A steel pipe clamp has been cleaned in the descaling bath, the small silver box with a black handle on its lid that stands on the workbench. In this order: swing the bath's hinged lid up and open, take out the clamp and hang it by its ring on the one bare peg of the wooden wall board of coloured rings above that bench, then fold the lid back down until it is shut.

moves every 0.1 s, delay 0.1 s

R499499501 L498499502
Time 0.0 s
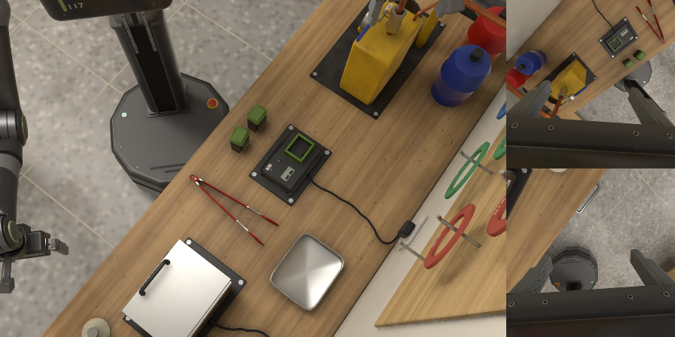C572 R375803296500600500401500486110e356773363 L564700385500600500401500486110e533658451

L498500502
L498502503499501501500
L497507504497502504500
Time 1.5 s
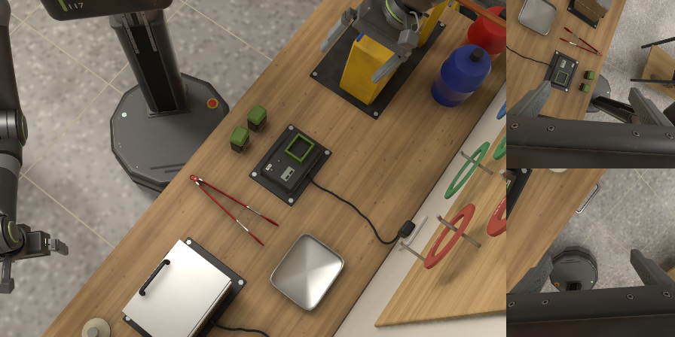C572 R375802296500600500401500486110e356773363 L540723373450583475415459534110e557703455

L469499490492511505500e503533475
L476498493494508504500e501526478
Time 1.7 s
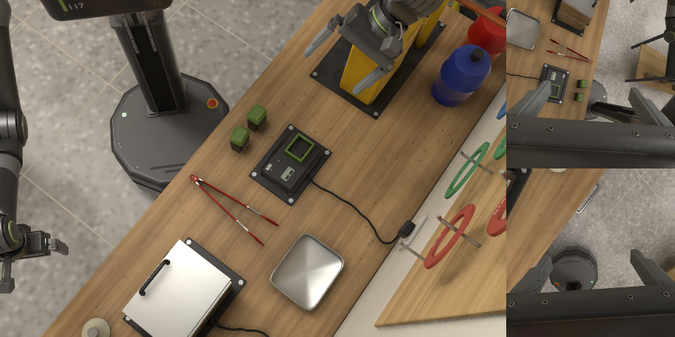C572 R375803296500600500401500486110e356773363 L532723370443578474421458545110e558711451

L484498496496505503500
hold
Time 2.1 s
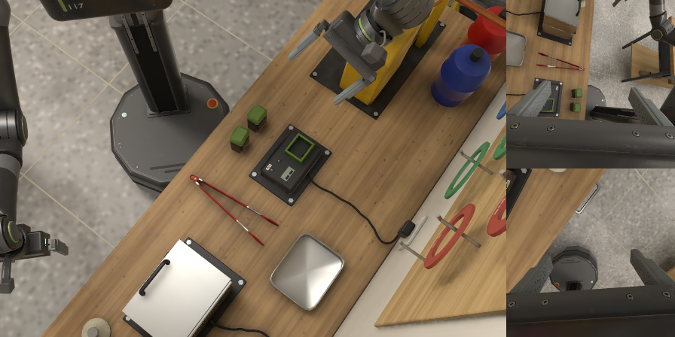C572 R375803296500600500401500486110e356773363 L525723366438574475427457554110e559717445

L498499503
L495500499499500501491
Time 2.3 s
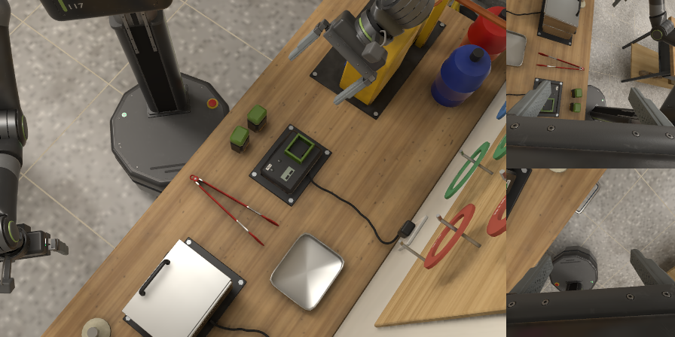C572 R375802296500600500401500486110e356773363 L525723367438574475427457554110e559717445

L487501490497499505500
L477503480496499508480
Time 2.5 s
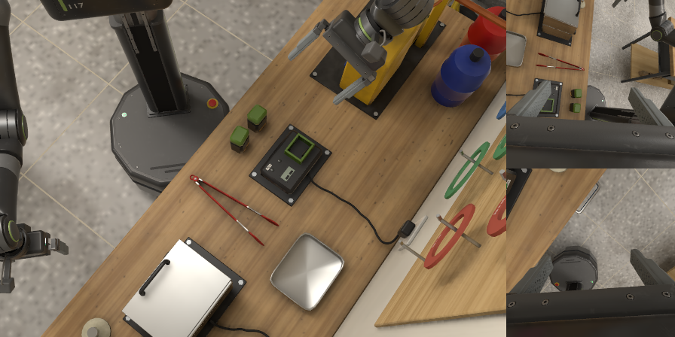C572 R375802296500600500401500486110e356773363 L525723366437574475428457554110e559717445

L470505473496498510500
L465506468495498511484
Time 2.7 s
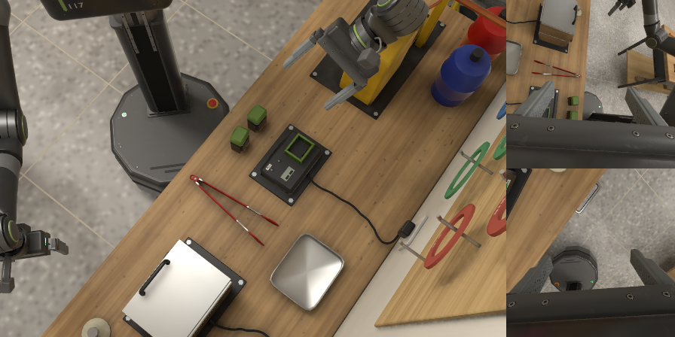C572 R375802296500600500401500486110e357773363 L520724362433569472430455555093e558723441

L463506466495498510500
L463506466496499509489
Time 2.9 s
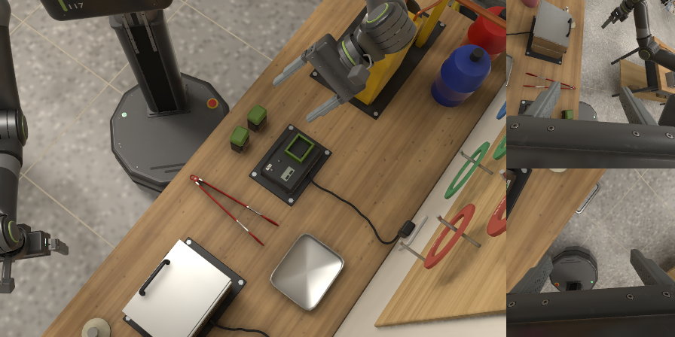C572 R375803296500600500401500486110e357773363 L513725354428562469433451555077e557731433

L463506467496499507500
L464507467497499505490
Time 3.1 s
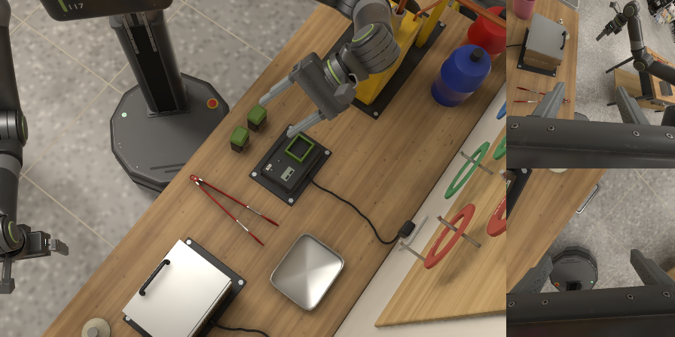C572 R375802296500600500401500486110e357773363 L505727346424556466436448556066e553740423

L464507467498499503500
L464507466499499502492
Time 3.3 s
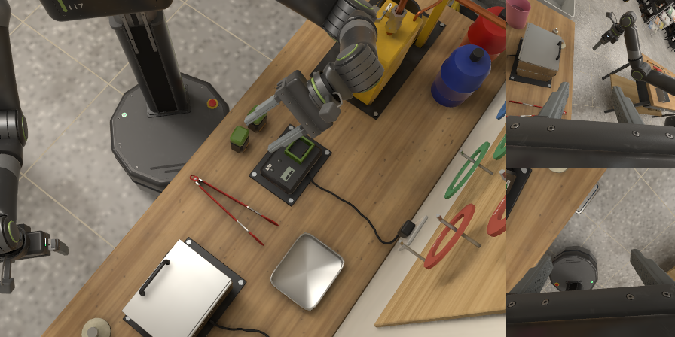C572 R375802296500600500401500486110e356773363 L498729338422552465438446557056e547747414

L464508466500500500500
L464508467500500498493
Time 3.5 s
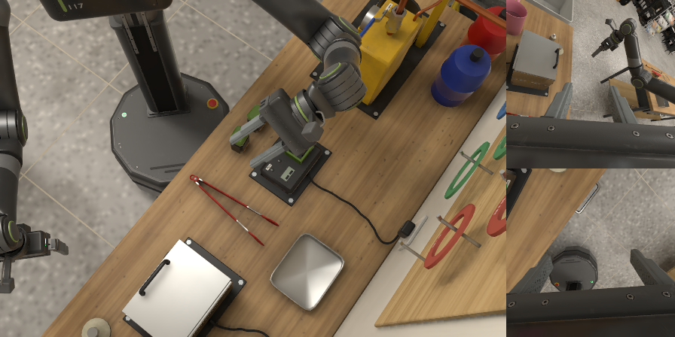C572 R375802296500600500401500486110e357773363 L490731330422550464439446557048e539752404

L465508467501500496500
L466509468502500494500
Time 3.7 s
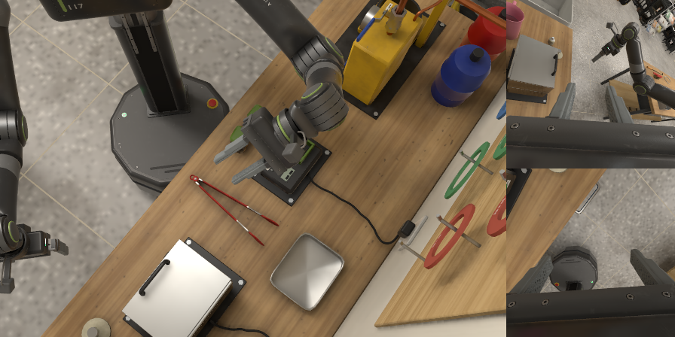C572 R375803296500600500401500486110e357773363 L482733322422551465438446557041e530756394

L466509468503501492500
L466509468504501491500
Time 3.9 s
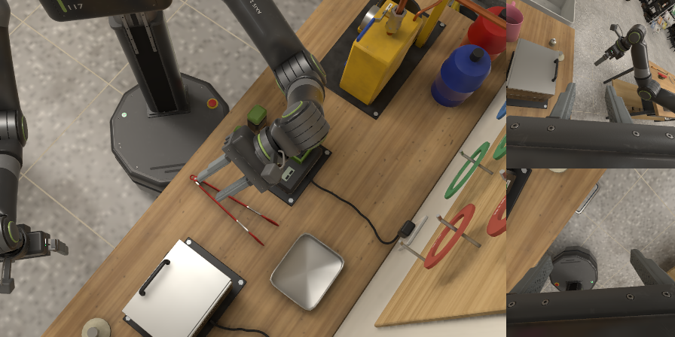C572 R375803296500600500401500486110e357773363 L475735315424555466437448557041e520756386

L467510469504501490500
L470510471504501489500
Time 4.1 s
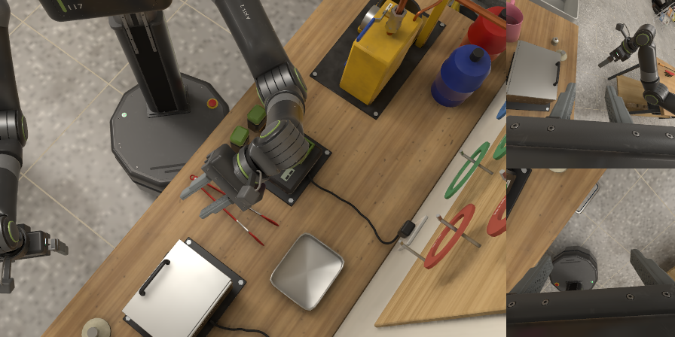C572 R375803296500600500401500486110e357773363 L467737307427561469434450556041e509754378

L475508476504501489500
L481506483503501490500
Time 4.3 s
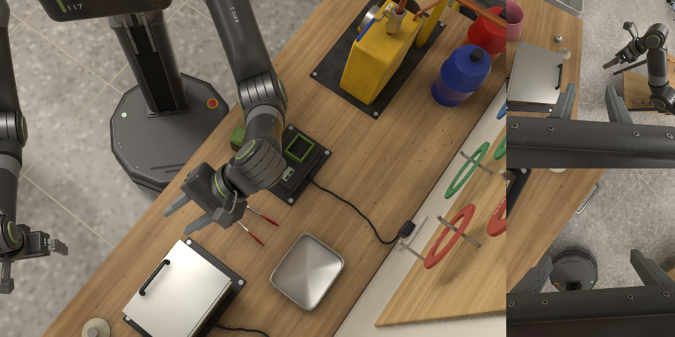C572 R375803296500600500401500486110e357773363 L460740300432568472431453555041e500750371

L492502492
L500500499
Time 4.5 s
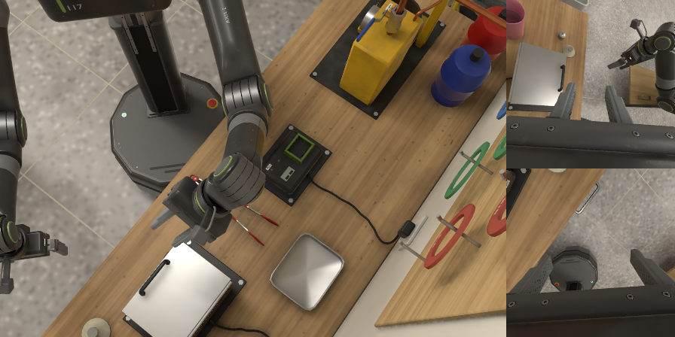C572 R374803296500600500401500486110e357773363 L455741295437573475428457555041e493746368

L503499502500499500500
hold
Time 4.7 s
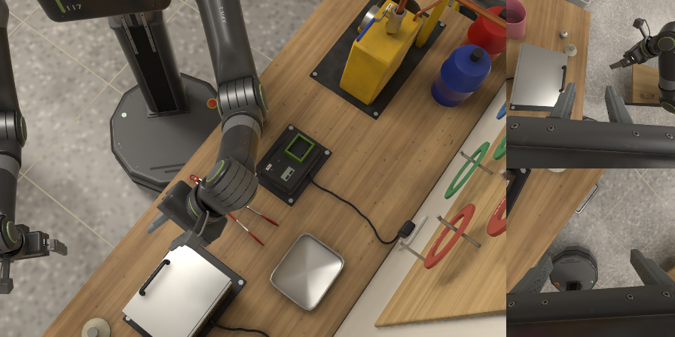C572 R374803296500600500401500486110e356773363 L455741295438574475428458555041e492745367

hold
hold
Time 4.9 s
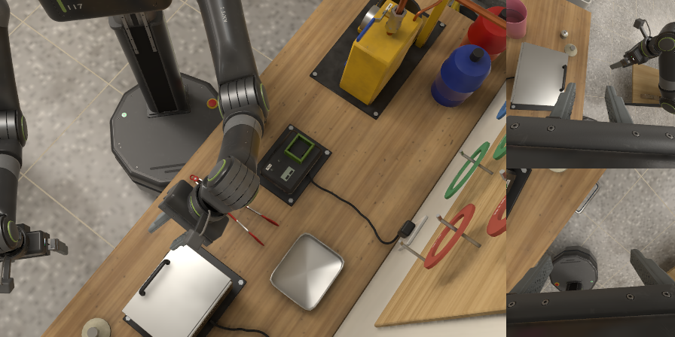C572 R375803296500600500401500486110e357773363 L455741295438574475427458554041e492745367

hold
hold
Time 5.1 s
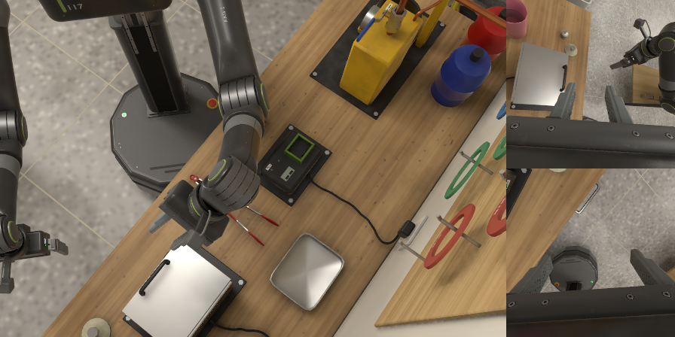C572 R375803296500600500401500486110e357773363 L455741295438574475427458554041e492745367

L500498503
hold
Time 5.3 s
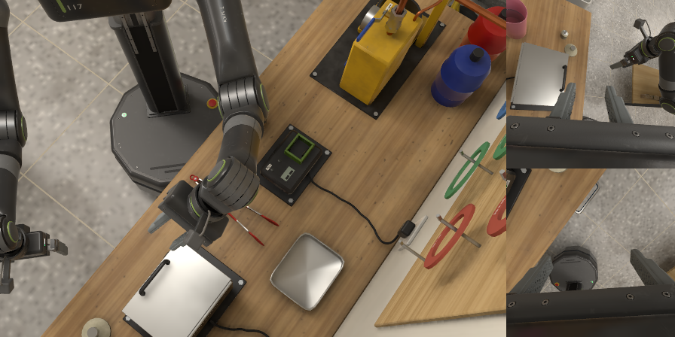C572 R375803296500600500401500486110e357773363 L455741295438574475427458554041e492745367

hold
hold
R500500502 L499500502
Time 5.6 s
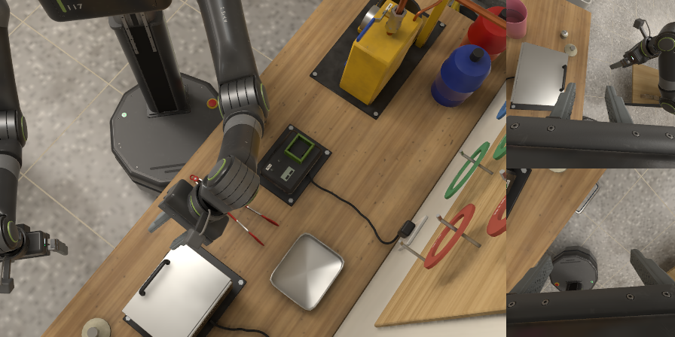C572 R375803296500600500401500486110e357773363 L455741295438574475427458554041e492745367

R500503502e501500497 L499503502e498501499
R500508502e501505497 L500508502e499506499
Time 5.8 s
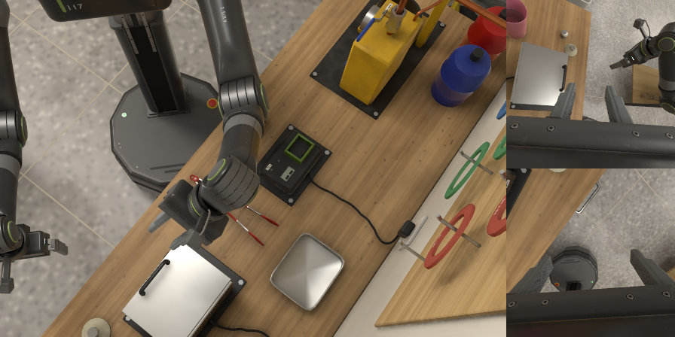C572 R375803296500600500401500486110e356773363 L455741295438574475427458554041e492745367

R500513501e501511497 L500513501e499511498
R500517501e501515497 L500517501e499515498
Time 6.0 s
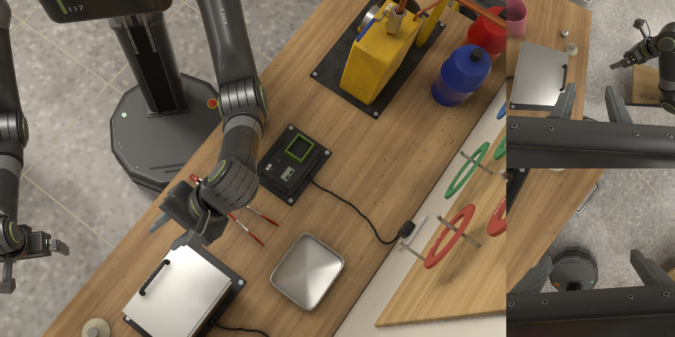C572 R375805296500600500401500486110e357775363 L455744295438574475427458554041e492747367

R500521501e501518498 L500521502e499519499
R500525502e501520499 L500526502e499522500
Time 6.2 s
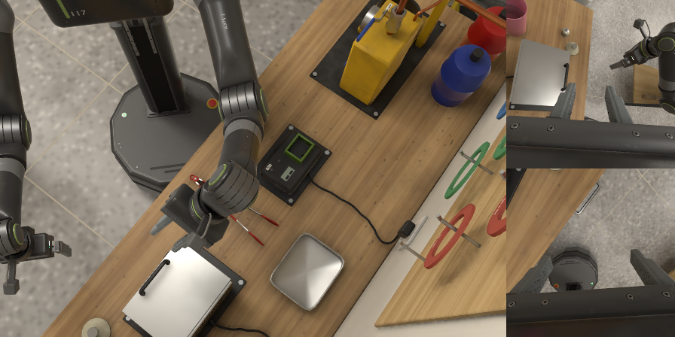C572 R375810296500600500401500486110e357779363 L455748295438574475427458554041e492751367

R500525502e501520499 L500525502e498522500
R500522502e501519498 L500522502e499520499
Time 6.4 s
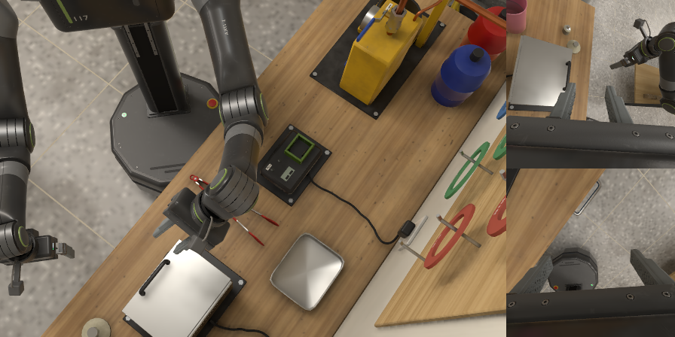C572 R375816296500600500401500486110e357784363 L455755295438574475427458554041e492757367

R500520502e501518497 L500520502e499518499
R500520501e501517498 L500520502e499518499
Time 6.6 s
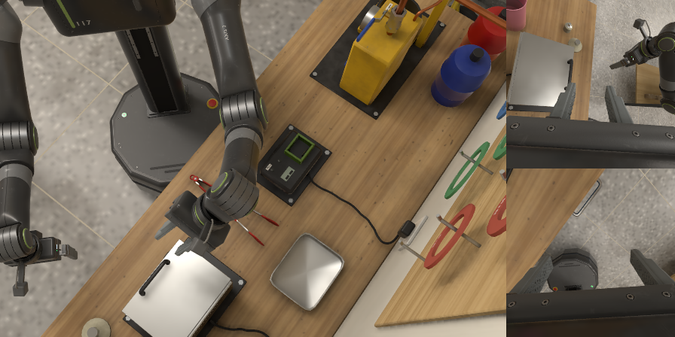C572 R375821296500600500401500486110e357789364 L455760295438574475427458554041e492762368

R500519501e501516497 L500518502e499517499
R500519502e501517497 L499519502e499517499
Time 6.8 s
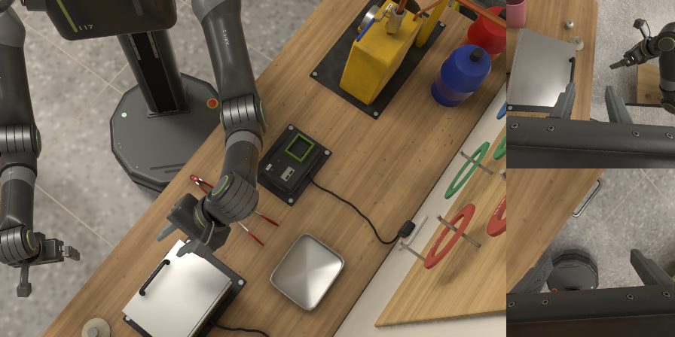C572 R375826296500600500401500486110e357794364 L455764295438574475427458554041e492767368

R500518502e501517497 L499518502e499516498
R500519501e501517497 L500519502e499517499
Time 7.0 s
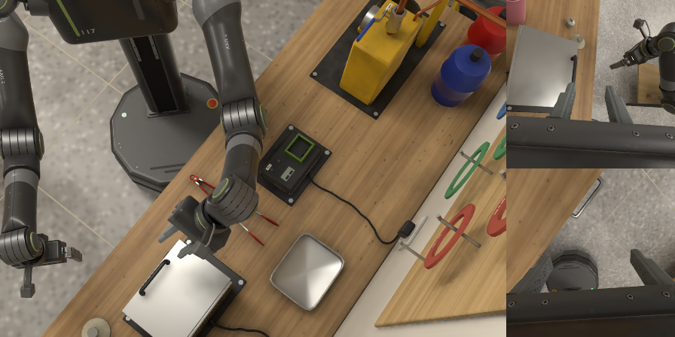C572 R375830296500600500401500486110e357798364 L455769295438574475427458554041e492771368

R500519501e501517497 L500519501e499517499
R500520502e501518498 L500520501e499518499
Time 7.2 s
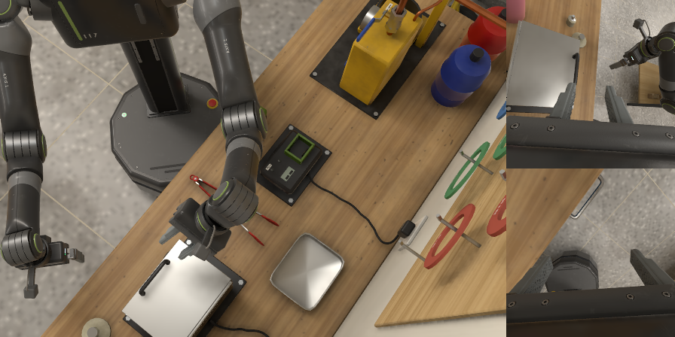C572 R375835296500600500401500486110e357803364 L455773295438574475427458554041e492775368

R500519502e501517498 L500519502e499518499
R500518501e501516497 L500518502e499517499
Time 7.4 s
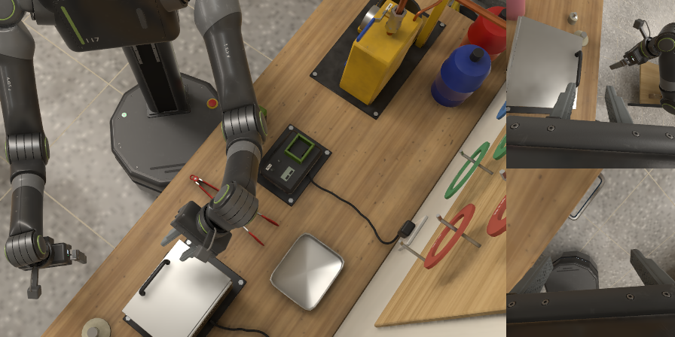C572 R375839296500600500401500486110e357807364 L455778295438574475427458554041e492780367

R500518501e501517497 L500519502e499517499
R499520501e501518498 L500520502e499518499
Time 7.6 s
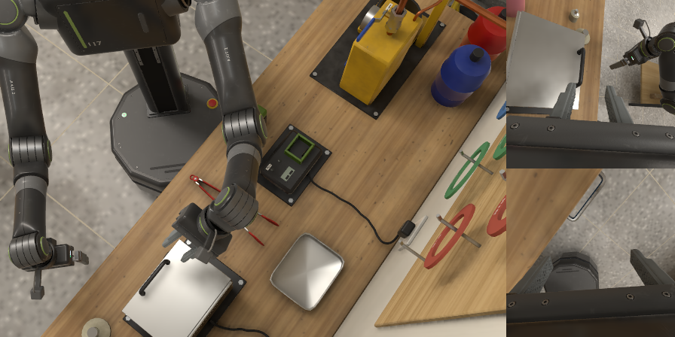C572 R375843296500600500401500486110e357812364 L455782295438574475427458554041e492784368

R499519501e501518498 L500519502e499518499
R500519502e501518498 L500519501e499517499
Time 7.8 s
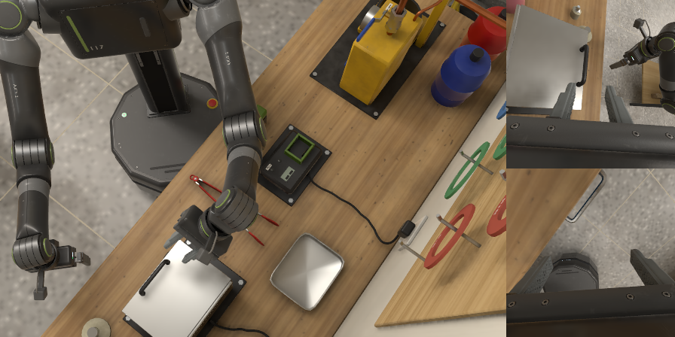C572 R375848296500600500401500486110e357816363 L455787295438574475427458554041e492789367

R500516502e501517497 L500516501e499516498
R500512501e501514496 L500512502e499513498
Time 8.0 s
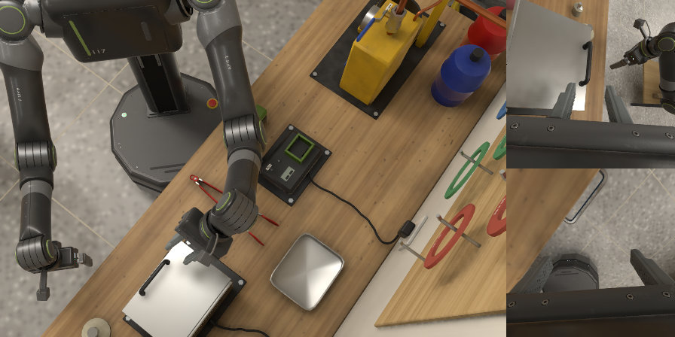C572 R375852296500600500401500486110e357821363 L455791295438574475427458554041e492793367

R500506501e501507496 L500507502
hold
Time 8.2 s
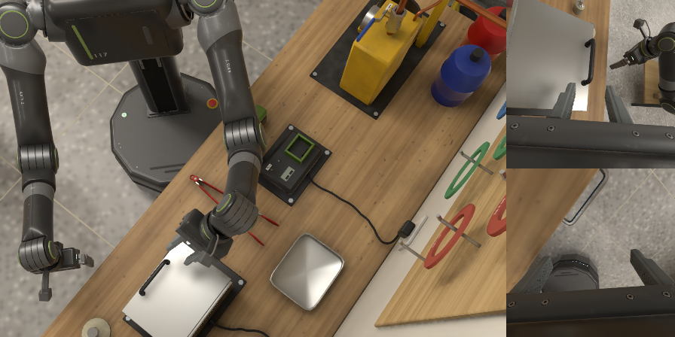C572 R375855296500600500401500486110e357825363 L455793295438574475427458554041e492797367

hold
hold
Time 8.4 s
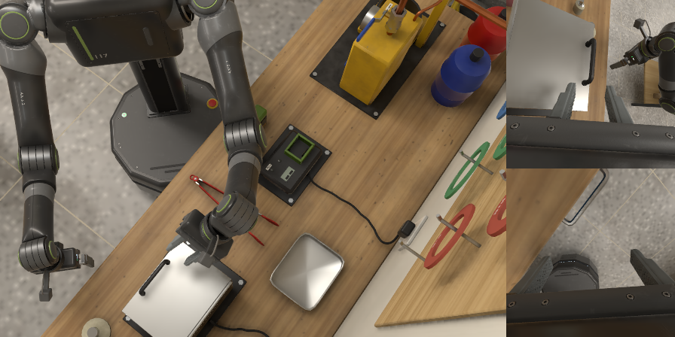C572 R375855296500600500401500486110e357826363 L455793295438574475427458554041e492798367

hold
hold
R500500501 L493506498500500500495
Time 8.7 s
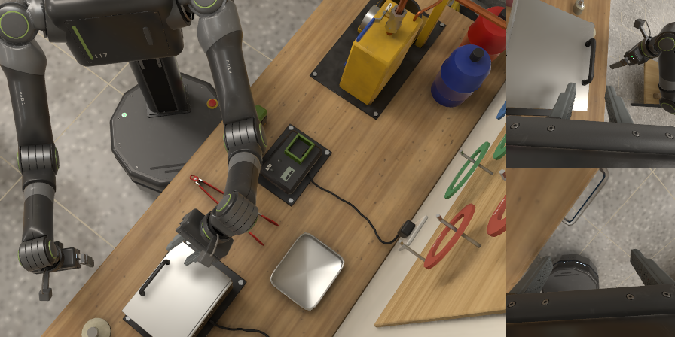C572 R375855296500600500401500486110e357826363 L455794295438574475427458554041e492798367

L486512494
L480517492
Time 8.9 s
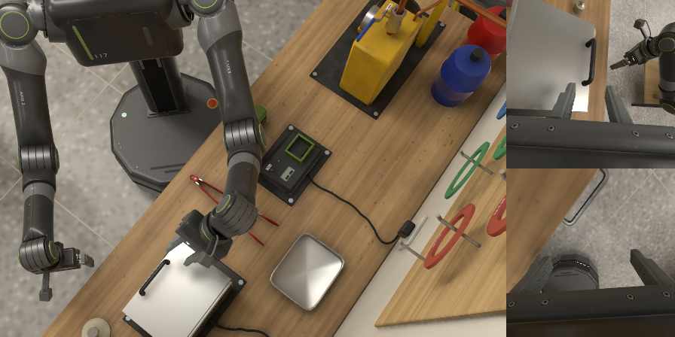C572 R375855296500600500401500486110e357826363 L454795294438574475427458554041e491798367

L478519490
L479521491500500500495
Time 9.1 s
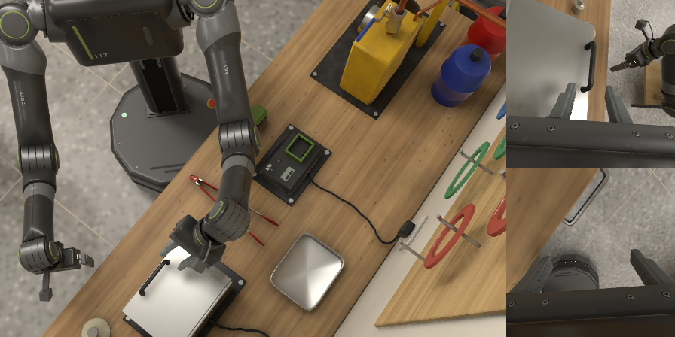C572 R375855296500600500401500486110e357826363 L450798292438574475427458554039e488799367

L482519493499500500494
L486515496
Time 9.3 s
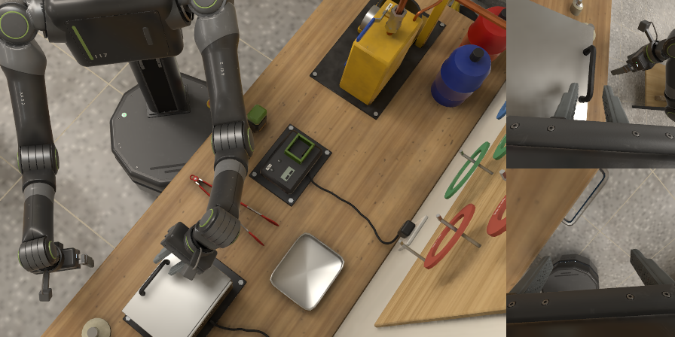C572 R374855296500600500401500486110e357826363 L445803290438574475427457554034e484800366

L490511498
L496506500
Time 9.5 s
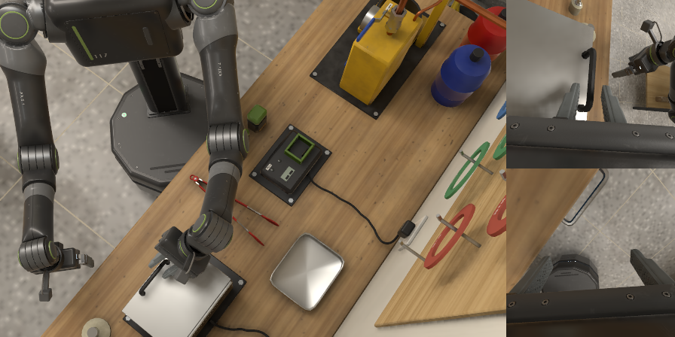C572 R375855296500600500401500486110e357826363 L442807288438574475427458554030e481802366

L499501502
hold
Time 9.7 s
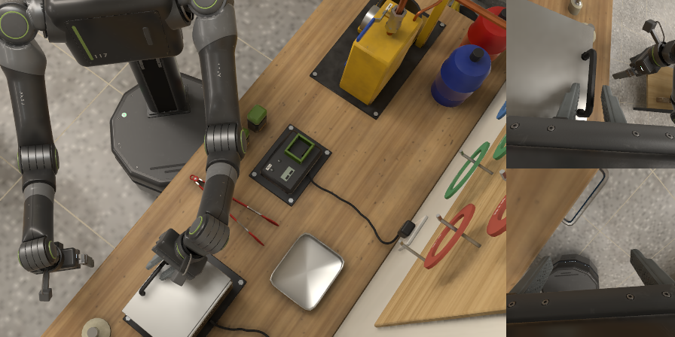C572 R375855296500600500401500486110e357826363 L441809288438574475427458554030e480802367

L500499502500500500495
hold
hold
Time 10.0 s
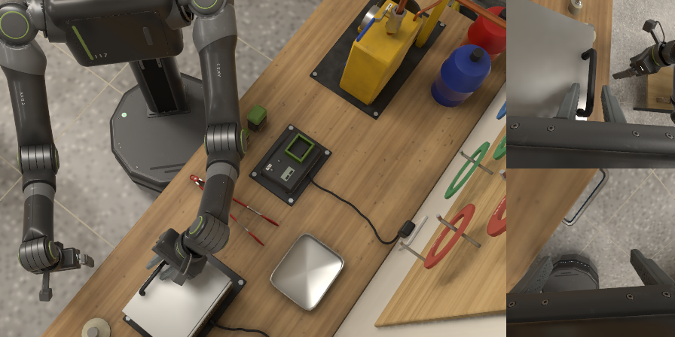C572 R375855296500600500401500486110e357826363 L441809288438574474427458554030e480802367

hold
L500499501500500500495
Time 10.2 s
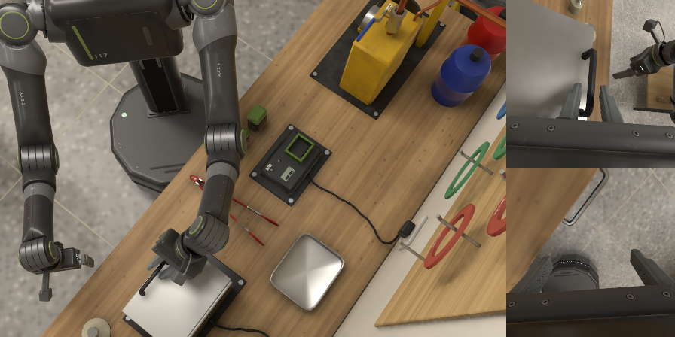C572 R375855296500600500401500486110e357826363 L441809288438574475427458554025e480802367

hold
L500499502500500500495
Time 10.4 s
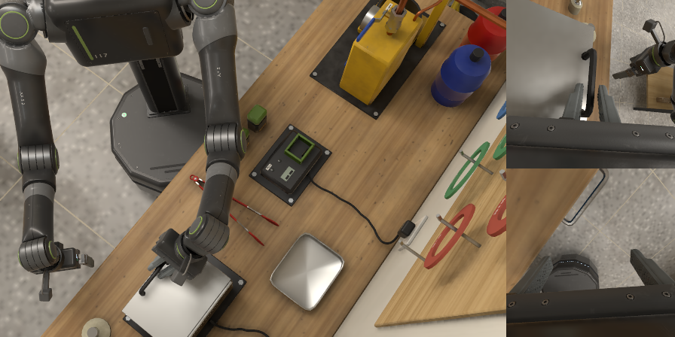C572 R375855296500600500401500486110e357826363 L441809288438574475427458554020e480802366

hold
L501499502500500500495
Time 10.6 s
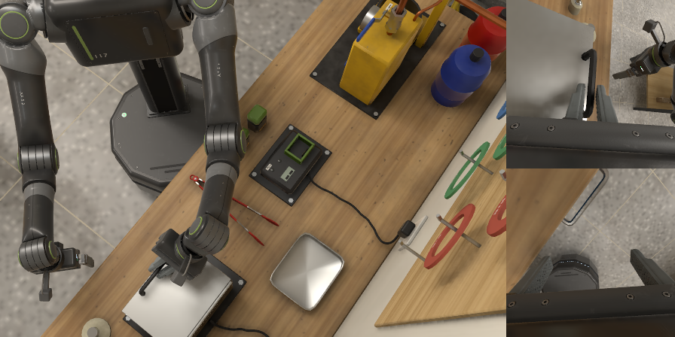C572 R375855296500600500401500486110e357826363 L441809288438574475427458554015e480802366

hold
L500499502500500500497
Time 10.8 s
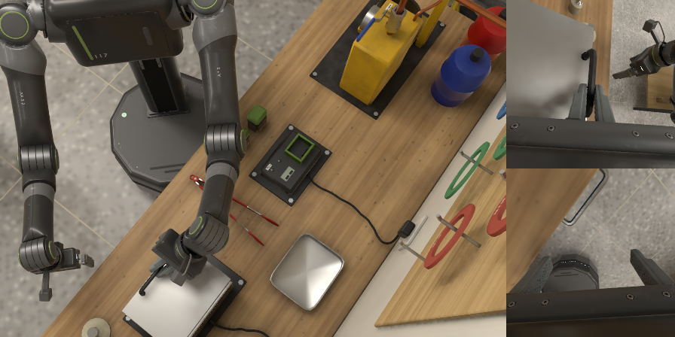C572 R375855296500600500401500486110e357826363 L441809288438574475427458554010e480802366

hold
hold
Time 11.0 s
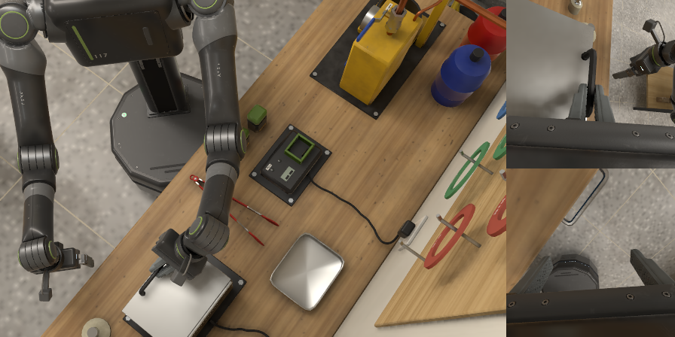C572 R374855296500600500401500486110e357826363 L441809288438574475427458554010e480802366

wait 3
L501499502
hold
hold
L503489500498499499500
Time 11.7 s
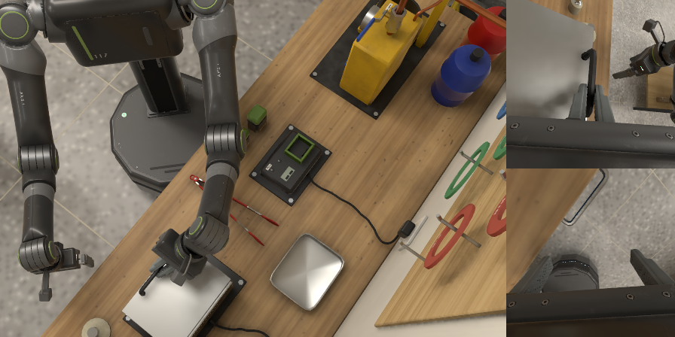C572 R374855296500600500401500486110e357826363 L441809288438574475427458554010e480802366

L507478498495499497500
L511468494492498496500
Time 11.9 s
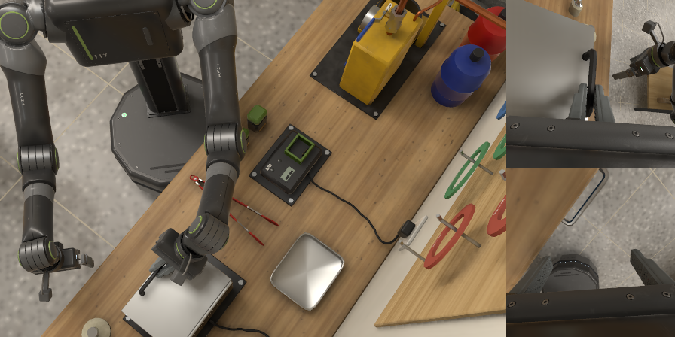C572 R374855296500600500401500486110e357826363 L441806287439575473427460555010e480802366

L515466491491498496500
L519466488490498496500
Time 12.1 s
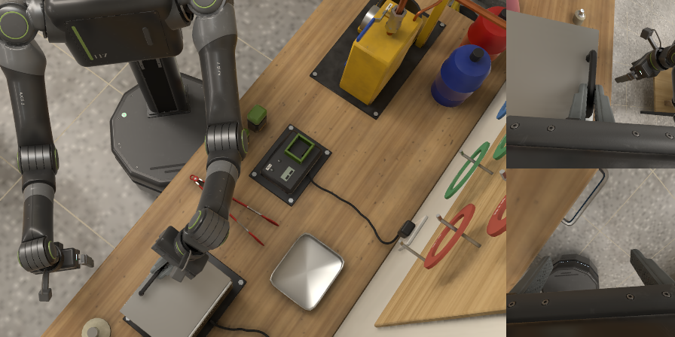C572 R374855296500600500401500486110e357826363 L444799285442575468425465556010e481799365

L521469486490498495500
L525472484490498495500
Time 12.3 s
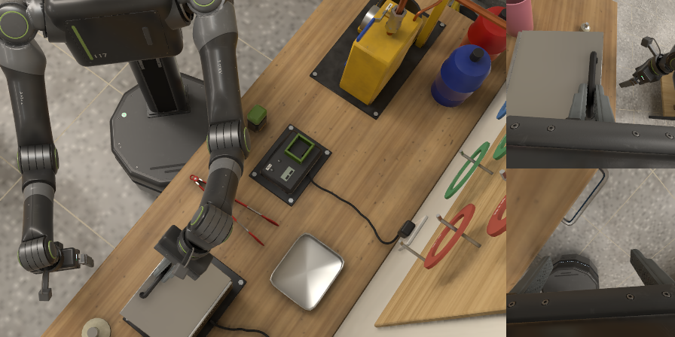C572 R374855296500600500401500486110e357826363 L447792282445574462423472557010e483794364

L527475482490499496500
L529479481491499496500
